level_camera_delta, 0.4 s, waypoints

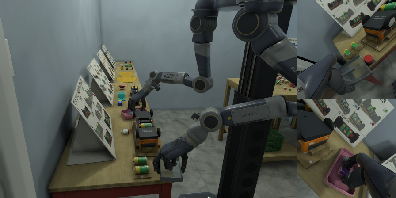R -52 508 1191, 0 100 0, -93 0 -36, 21, tips 15 29 124, 24 64 125, 7 65 125, -10 43 56, -22 42 51. L 91 484 619, 0 100 0, 100 0 -4, 68, tips 15 -6 124, 24 -89 125, 6 -89 126, -10 -43 56, -22 -42 51. Base. Camera 530, 1 34 94, 100 -2 0

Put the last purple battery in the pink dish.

R500476500500500500508t500496500i501505500m500505500r500499500l501499501 L500500500500500500485t503452487i499525497m500525495r500501500l500500500 B500500500
